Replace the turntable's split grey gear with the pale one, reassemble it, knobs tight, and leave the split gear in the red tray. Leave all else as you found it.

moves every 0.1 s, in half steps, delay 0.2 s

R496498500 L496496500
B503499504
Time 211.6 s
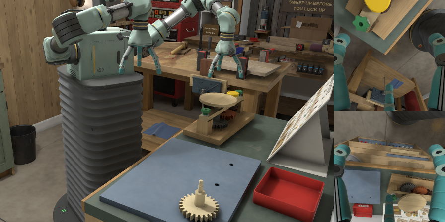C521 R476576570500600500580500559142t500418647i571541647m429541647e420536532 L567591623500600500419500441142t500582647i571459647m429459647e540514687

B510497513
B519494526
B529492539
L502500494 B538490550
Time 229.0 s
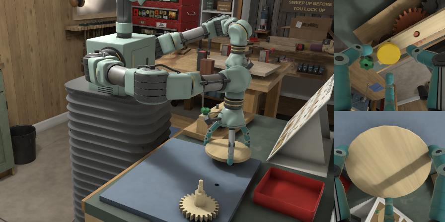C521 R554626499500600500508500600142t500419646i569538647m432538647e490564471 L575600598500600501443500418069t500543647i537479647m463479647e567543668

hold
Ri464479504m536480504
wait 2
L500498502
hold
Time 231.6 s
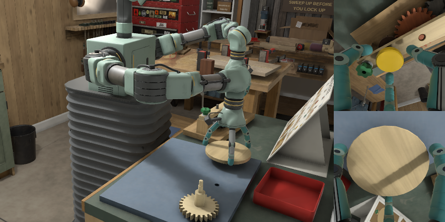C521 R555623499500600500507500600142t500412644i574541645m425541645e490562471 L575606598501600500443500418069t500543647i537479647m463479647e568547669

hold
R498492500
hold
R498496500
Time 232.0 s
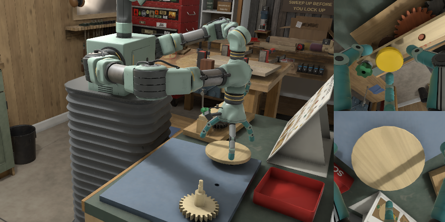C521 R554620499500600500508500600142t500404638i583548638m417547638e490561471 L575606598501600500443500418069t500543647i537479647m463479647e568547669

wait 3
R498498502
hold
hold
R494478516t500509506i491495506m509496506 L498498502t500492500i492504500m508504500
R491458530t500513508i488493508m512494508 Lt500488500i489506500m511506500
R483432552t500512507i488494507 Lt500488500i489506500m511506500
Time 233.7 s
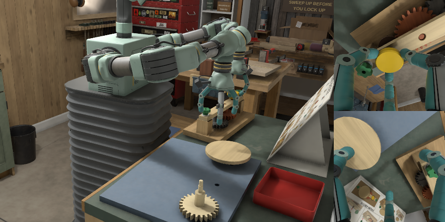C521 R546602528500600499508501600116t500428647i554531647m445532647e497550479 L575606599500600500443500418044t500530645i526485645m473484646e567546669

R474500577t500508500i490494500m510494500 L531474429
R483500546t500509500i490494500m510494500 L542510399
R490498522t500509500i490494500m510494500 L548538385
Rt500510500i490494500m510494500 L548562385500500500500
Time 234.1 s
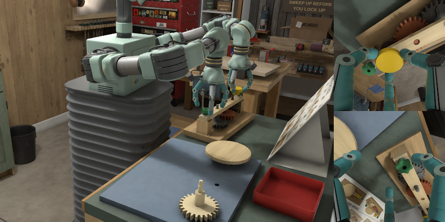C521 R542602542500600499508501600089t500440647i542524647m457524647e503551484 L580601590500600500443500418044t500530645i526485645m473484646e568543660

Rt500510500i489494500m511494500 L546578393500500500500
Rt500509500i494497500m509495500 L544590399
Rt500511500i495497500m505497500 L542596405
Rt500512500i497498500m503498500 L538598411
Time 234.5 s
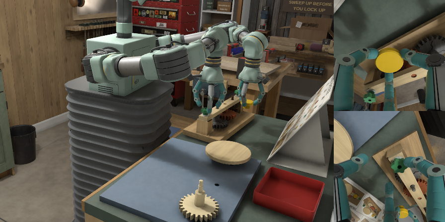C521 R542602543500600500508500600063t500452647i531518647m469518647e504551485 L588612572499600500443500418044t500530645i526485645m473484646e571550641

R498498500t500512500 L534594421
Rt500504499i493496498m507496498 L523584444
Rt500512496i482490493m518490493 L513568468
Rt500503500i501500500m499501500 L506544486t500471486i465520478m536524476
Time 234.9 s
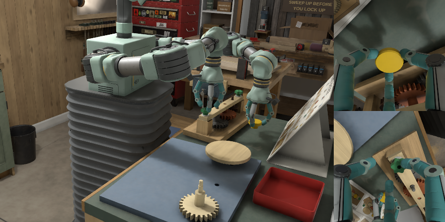C521 R542602543500600500508500600048t500465647i527515647m473515646e504551485 L594628559499600500443500418044t500530645i526485645m473484646e571561625

hold
hold
Rm496502501 L498500502500500500500
hold
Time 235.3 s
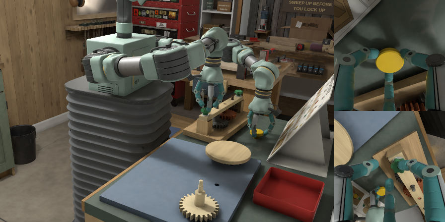C521 R542602543500600500508500600045t500469647i526515646m474515646e504551485 L595634557500600500443500418044t500530645i525486645m473484646e571564623

hold
hold
R494496512 L498498502500502500500t500484494i481510492m520514491
R492496524 Lt500501500i499500500m501500500
R489496530 L498498502500504500500t500501500i501499500m499499500
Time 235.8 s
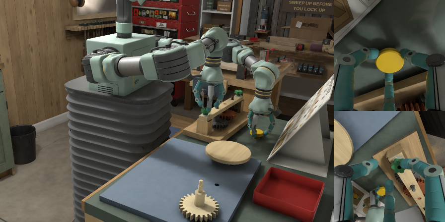C521 R542602543500600500508500600047t500468647i527515646m473515646e504551485 L595634557500600500443500418044t500530645i525486645m473484646e570564622

R491498530500502500500 L496496502t500502500i502499500m498499500
R492500522 L496476502t500503500i502499500m498499500
L496450504500502500500t500505500i505497500m496498500
R496498506 L496422512500504500500t500505501i505497501m496498500
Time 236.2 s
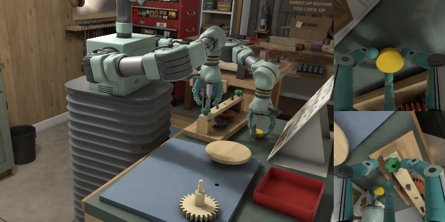C521 R540602547500600500509500600047t500468647i527515646m473515646e506551487 L595634557499600500441500419050t500533646i528484646m471482646e570564622

L493406528500508500500m497499500
L487408556500514500500
L482416584500522500500t500501500i501499500
L478428604500528500500i501499500
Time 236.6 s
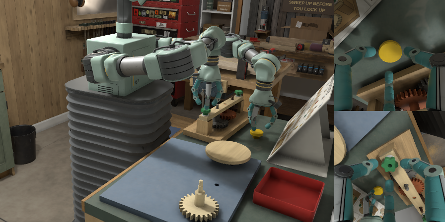C521 R540602548500600500509500600047t500468647i527515646m473515646e506551488 L594622559500600500439500421060t500538647i532482646m467480646e570555627

L476434617500530500500
L476436619500530500500
L476440621500530500500
L474446623500532500500
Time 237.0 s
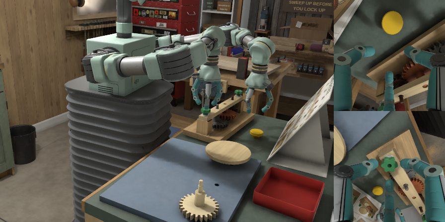C521 R540602548500600500509500600047t500468647i527515646m473515646e506551488 L591611575500600500428500431061t500539646i533481646m467480646e570547645

L475458625500532502500
L474472621500532502500
L476486615502530502500
L478494594502526500500
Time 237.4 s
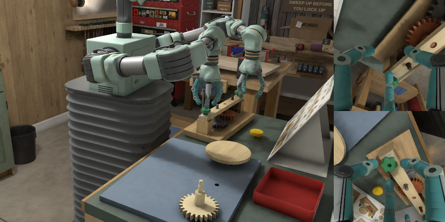C521 R540602548500600500509500600047t500468647i527515646m473515646e506551488 L588603595500600499417500444061t500539646i533481646m467480646e567542666

L483498572502520500500
L487500544
hold
hold
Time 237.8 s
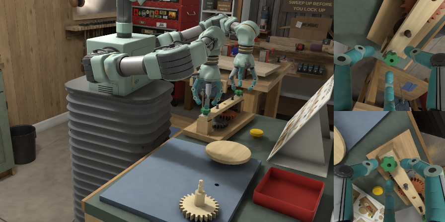C521 R540602548500600500509500600047t500468647i527515646m473515646e506551488 L585602610500600500410500457061t500539646i533481646m467480646e563542678

hold
hold
R494512498 L498510498t500495500i496502500m504503500
R494526498502498500500 L498524496500498500500
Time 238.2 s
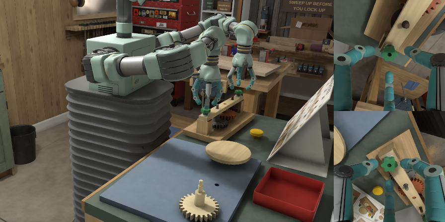C521 R540602548500600500509500600047t500468647i527515646m473515646e506551488 L585602612500600500409500458061t500539646i533481646m467480646e563542679

R494534498 L498532496t500495500i496502500
R496532498 L498530498t500499500i499500500m501500500
R496520498 L498520498t500492498i490506497m510506497
Lt500498500i498502500m502501500
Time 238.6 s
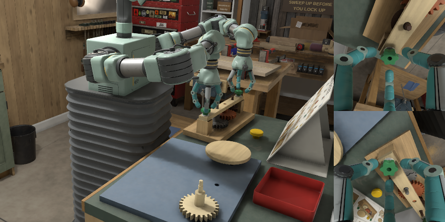C521 R540607548500600501508499600047t500468647i527515646m473515646e506554487 L585607612500600500410500457052t500534646i530483646m471483646e564545679

R496502500 Lt500492498i490506497m510506497
L496498500t500502501i503499501m497498501
Li503498501
Li505497502m495497502
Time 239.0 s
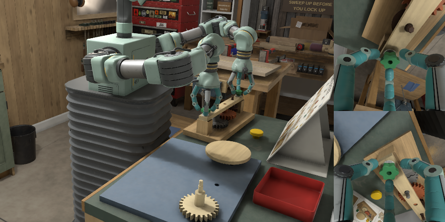C521 R540608548500600501508499600047t500468647i527515646m473515646e506556487 L585608612500600500410500457037t500528645i522487645m478487645e564546679

Rt500509500i493496500m507496500 Lt500493500i494503501m506504501
R498498498500498500500t500513500i490495500m510494500 L498498500500496500500t500489500i491505500m509505500
R498498498500496500500t500513500i490494500m510494500 Lt500489500i490506500m510506500
R498498498500494500500t500506500i490495500m510495500 L496496500500494500500i495503500m505503500
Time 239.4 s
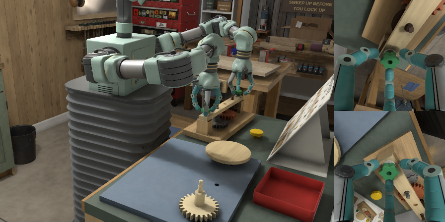C521 R540608548500600501508499600034t500476647i522513647m478513647e506556487 L585608612500600500410500457034t500524646i522487647m478487647e564546679

R498498500500494500500t500500499i495498500m499500500 L498496498500494500500t500493496i491505495m509505495
R498498500500494500500t500509496i492495496m509495496 L498498498500494500500t500484491i480512487m521513487
R498498500500470498500t500521489i479487485m523487485 L498498498500470500500t500480488i475514482m525516482
R498498500500426498500t500530483i469482475m534481475 L498496498500432498500i476513485m524515484
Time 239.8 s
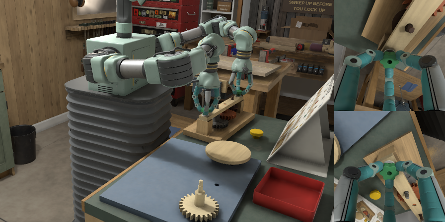C521 R540608548500600501505500600026t500479647i517510647m481510647e506555487 L585608612499600500411500454024t500521646i517491645m483490646e564546679

R498496500500386498500t500526486i473484480m529484480 L498494498500394498500t500480489i476514484m525515483
R498496500500362500500t500527484i470482477m532482477 L498494498500372498500t500477487i473516480m529517479
R498496500500354500500t500530482i467480474m534481473 L498494498500362500500t500475485i470518476m532519475
R498496500500350500500t500529483i468481475m534481474 L498494498500358500500t500474484i469519475m533520474
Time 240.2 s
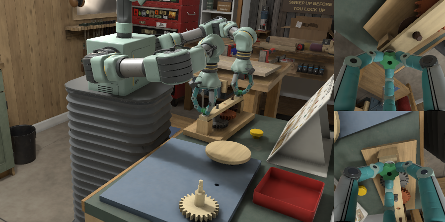C521 R540608548500600500447500585022t500481646i516510646m483510646e506552487 L585608612500600500450500414022t500519645i516490645m483490645e564548679

R496494500500350498500t500530482i468480474m534481473 L498494498500358500500
R496496500500350498500t500531481i466479472m535480472 L498494498500358498500
R496496500500350500500 L498494498500358498500
R496496500500350500500 L498494498500358498500
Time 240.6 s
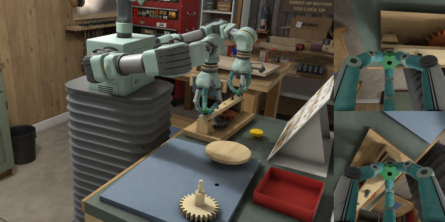C521 R540608548500600500404500528022t500481646i516510646m483510646e505547487 L585608612499600500516500401022t500519645i516490645m483490645e565551679

R496496500500350500500 L498494498500358498500
R496496500500348500500 L498494498500358500500
R496496500500348500500 L498494498500356500500
R496494500500348500500 L498494498500356500500
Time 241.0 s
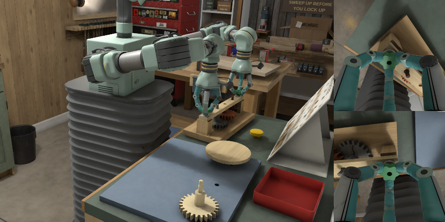C521 R540608548500600500415500448022t500482646i516510646m483510646e504543488 L585608612500600500581500441022t500519645i516490645m484490645e566554679

R496496500500350500500 L498494498500358498500e508530494
R496496498500350500500 L498494498500358498500
R496496498500350500500 L498494498500358498500
R496496498500350500500 L498494498500358500500
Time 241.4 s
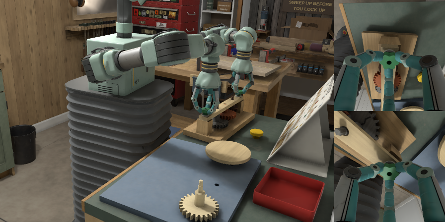C521 R540608548500600500482500402022t500482646i516510646m483510646e503540489 L584608612500600500599500516022t500519645i517491645m484489645e567558679

R496496498500350500500 L498494498500358500500
R496496498500350500500 L498494498500358500500
R496496498500348500500 L498494498500358500500
R496496498500348500500 L498494498500358500500t500475485i468519475m531521474
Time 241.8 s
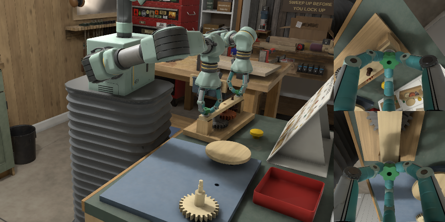C521 R540608548500600500561500420022t500482646i516510646m483510646e503538490 L584608612500600500558500582022t500519645i517491645m484489645e567562679

R496496498500348500500 L498494498500358500500
R496496498500350500500 L498494498500358500500
R498496498500374500500 L498494498500382500500
R498496498500418500500 L498494498500424500500
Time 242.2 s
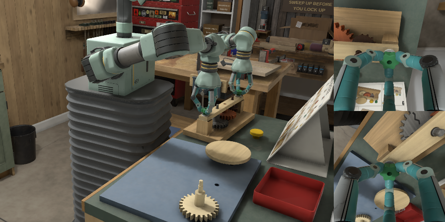C521 R540608548500600500600500492022t500482646i516510646m483510646e502536490 L585608612500600500483500599022t500520645i517491645m484490645e568567678

Rt500528483i469480474m533481474
Rt500523488i475483482m527484482 L498494500500486500500t500479489i473514482m525518481
Rt500522488
Lt500476487i470516479m528519478
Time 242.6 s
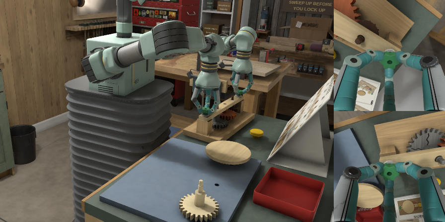C521 R540608548500600500596500527022t500481646i516510646m483510646e502535491 L585608612500600500452500588022t500520645i517491645m484490645e568569677

Lt500473485i468518475m531520474
Rt500519491i479486487m522487487 Lt500479489i474514483m525516482
R498496498500502498500t500506497i492495496m508495496 L498494500500502500500t500493497i490505495m509506495
R498496498500504498500t500499500i501500500m499500500 L498494500500504500500t500501500i501500500m499500500
R498496498500506500500t500498500i501501500m498501500 L496494500500506500500t500502500i502499500m498499500
R496496500500514500500t500498500i502502500m497502500 L496494498502514500500t500503500i502499500m497499500
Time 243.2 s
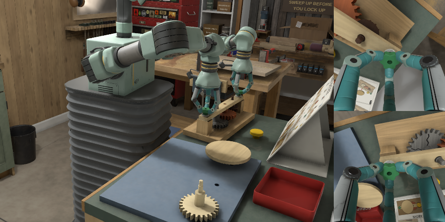C521 R540608548500600500596500527024t500480647i517510646m482510646e502535491 L585608612500600499452500587024t500521645i517491645m483490645e568569677

R496496500502552500500t500497500i503502500m497502500 L496496498502552500500t500504500i502498500m497498500
R496496500502596500500t500488499i510506499m491506500 L496496498500598500500t500509500i509494500m491495500
R496498498500632500500t500488499i509505500m492505500 L496496500500632500500t500508501i508495501m492495501
R498498500500648500500t500492499 L496496500500648498500i506496501m493496501
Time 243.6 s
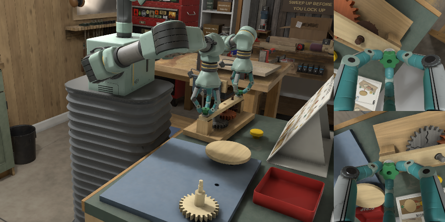C521 R540608548500600500599500512032t500476647i521512647m479512646e502535490 L585608611500600500466500594032t500525646i521489646m480488645e568567677

R498498500500654500500t500498500 L496496500500654498500
R498498500500654500500 L496498498500656500500t500501500i501499500
R498498498500656500500 L496498498500656500500t500501500
R498498500500656500500t500501500 L496496498500654500500
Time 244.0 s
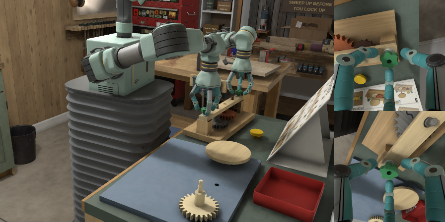C521 R540608548500600500577500436050t500466646i528516646m472516646e502537490 L585608612500600500544500590048t500532646i528484647m472484646e567562678

R496498500500656500500 L496496500500654500500
R496498500500656500500 L496496500500656500500
R496496498500656500500 L496496500500656500500
R496498498500656500500 L498496498500656500500
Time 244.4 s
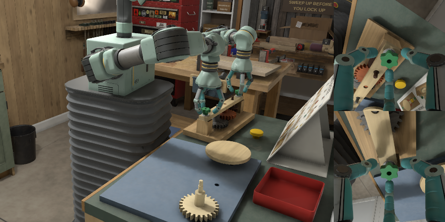C521 R540608548500600500502500400050t500467646i529516646m472517646e503540489 L584608612500600500597500524049t500533646i528484646m472484646e567557679

R498498498500656500500 L498498498500656500500
R498498500500656500500 L498496498500656498500
R498498500500656500500 L496498500500656500500
R496498500500656500500 L496496500500656500500
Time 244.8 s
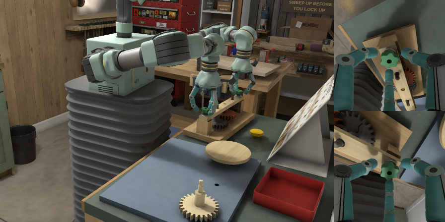C521 R540608548500600500425500434050t500467646i529516646m472517646e504543488 L584608612500600500581501442049t500533646i528484646m472484646e566553679

R496496500500656500500 L496496500500656500500
R496498498500656500500 L498496500500656500500
R498498498500656500500 L498498498500656500500
R498498498500656500500 L498498500500654500500
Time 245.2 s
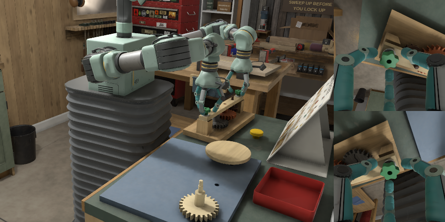C521 R540608548500600501401500515050t500467646i529516646m472517646e504546487 L584608612500600500508500400049t500533646i528484646m472484646e565550679

R498498500500656500500 L498496498498654500500
R496498500500656500500 L496496500500656500500
R496498500500656500500e510542498 L496496500500656500500
R496498500500648500500 L496496500500648500500
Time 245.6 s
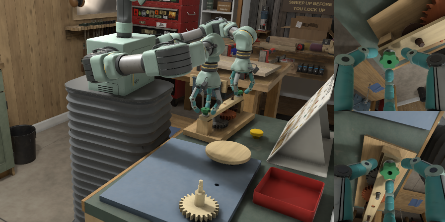C521 R540608548500600500447500585050t500467646i529516646m472517646e505550487 L584608611500600500430500429049t500533646i528484646m472484646e564547679

R496498500500608500500 L498498500500608500500
hold
R498498500500524500500
L496498498500508500500
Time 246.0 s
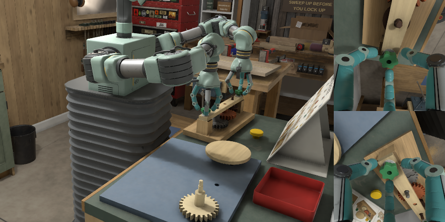C521 R540608548500600500519500598050t500467646i529516646m472517646e507555487 L584608612500600500400500495049t500533646i528484646m472484646e563545679

L496496498
hold
hold
hold
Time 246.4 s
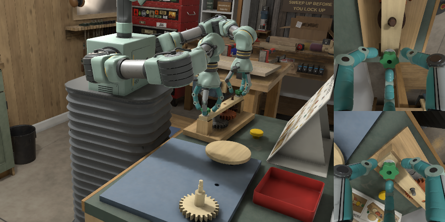C521 R540608548500600500524500597050t500467646i529516646m472517646e507556487 L584608612500600500400500502049t500533646i528484646m472484646e563545679

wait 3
R496498498500498500500t500508500i493496500m507496500 L496496498500498500500t500492500i493504500m507504500
R496498498500496500500t500511500i490494500m510494500 L496496498500496500500t500489500i490506500m510506500
R496498498500494500500t500511500i490494500m510494500 L496496498500494500500t500489500i490506500m510506500
R498496500500486500500t500502500i496498499m503498499 L496498500500486500500t500498499i496502499m504502499
R498496500500448500500t500512495i484491492m515491492 L496498500500448500500t500488495i485509492m515509492
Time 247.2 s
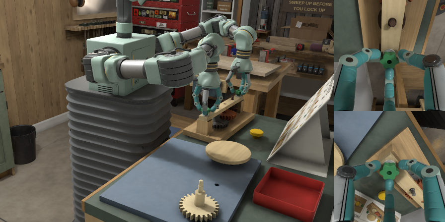C521 R540608548500600500523500597031t500477646i521511647m480512647e507556487 L584607611500600500400500500030t500523646i520489647m480488647e563545679

R498496500500404500500t500523488i472484481m528484481 L496498500500404500500t500480490i476514485m525515484
R498496498500368500500t500530482i465480473m535480473 L496496500500368500500t500483492i478512487m522514487
R496496498500352498500m533481474 L496494498500352500500t500482491i476514485m525514485
R496494498500346498500m532481475 L496496498500346500500t500481490i474515483m526515483
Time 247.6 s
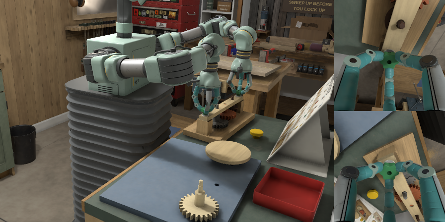C521 R540608548500600500481500598023t500480645i517509645m484509645e506553487 L584608612500600500409500460023t500519645i517490645m483490645e564546679

R496494500500346500500t500527484 L496494498500344500500t500478487i471517479m529517479
R498494500500344500500 L496494498500344500500t500476485i468518475m531519476
R498494500500344500500 L496494498500344500500t500474484i466519473m533519474
R498494500502344500500 L496494500502344500500t500475485
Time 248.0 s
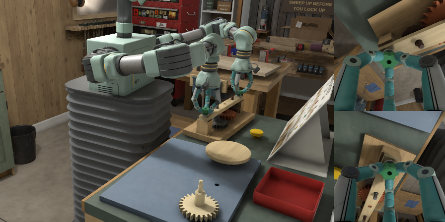C521 R540608548500600500414500550022t500481645i516510645m483509645e505548487 L584608611500600500471499404022t500518644i517490645m483490645e565549679

R498494500500344500500 L496494500500344500500
R498494500500344498500 L496494500500344500500
R496494500500344498500 L496494500500344500500
R496494500500344498500i467479473m533482474 L496494498500344500500
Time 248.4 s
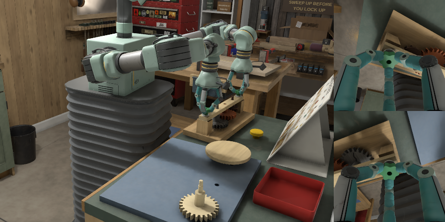C521 R540608548500600500406500467022t500481645i516510645m483509645e504544488 L584608611500600500554500416022t500519644i517491645m484490645e565552680

R496494500500344500500 L494494498500344500500
R498494500500344500500 L494494498500344500500
R498494498500344500500 L494494498500344500500
R498494498502344500500 L494494498500344500500
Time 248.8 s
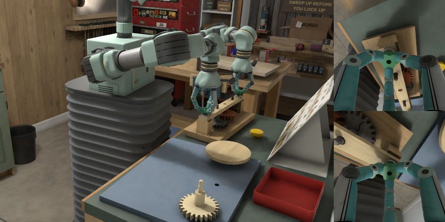C521 R540608548500600500464500407022t500481645i516510645m483510645e503540489 L585608612500600500599500487022t500519645i518491645m484490645e566556679

R498494500502344500500 L494494498500344500500i465517474m532518476
R498494500500344500500 L494494498500344500500
R498494500500344498500 L494494498500344502500
R498494500500344498500 L494494498500344500500
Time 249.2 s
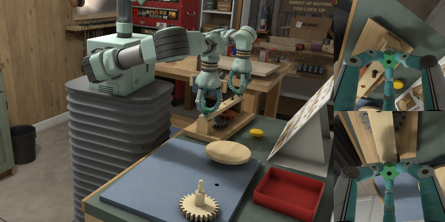C521 R540608548500600500548500412022t500481645i516510645m483509645e502538490 L585608612500600500574500567022t500519645i517491645m483490645e567560679

R498494500500344500500 L496494496500344500500
R498494500500344500500 L496494496500344500500i467518474m533518474
R498494500500352500500 L496494496500354500500
R498494500500392500500 L496496496500394500500
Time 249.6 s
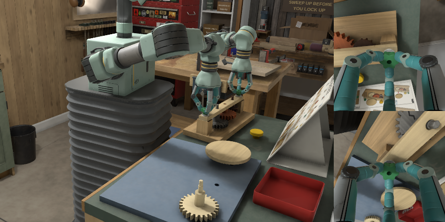C521 R540608548500600500598500480022t500481645i516510645m483509645e502536490 L584607612500600500497500600022t500519645i516490645m483490645e568565678

R498496500500438500500 L496494496500440500500
hold
Lm534517474
hold
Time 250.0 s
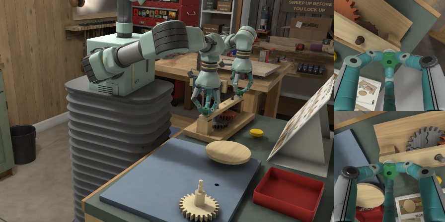C521 R540608548500600500596500526022t500481645i516510645m483509645e502535491 L584607612500600500453500588022t500519645i516490645m483490645e568568677

Ri468479474m534483475
Rt500514493i482488489m519491490 L496496498t500486493i481510489m519509489
R496494500500504500500t500501500i499500500m500499500 L496496498500504500500t500501500i499500500m500501500
R496494500500506500500t500499500i501501500m499500500 Lt500501500i501499500m499500500
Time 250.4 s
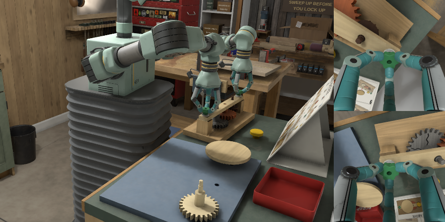C521 R540608548500600500596500527023t500480645i517509645m483509645e502535491 L584607612500600500452500588022t500519645i516490645m483490645e568568677

R496496498500508500500t500498500i502502500m498501500 L496496498500506500500t500502500i502499500m498499500
R496496498500532500500t500497499i502502499m498501499 L498498500500532500500t500502500i503499500m498498500
R496498498500576500500t500492500i507505500m493504500 L498498500500576500500t500508500i508496500m493495500
R496498498500616500500t500491501i508505501m491505501 L498498500500618498500t500511501i509495501m492494501
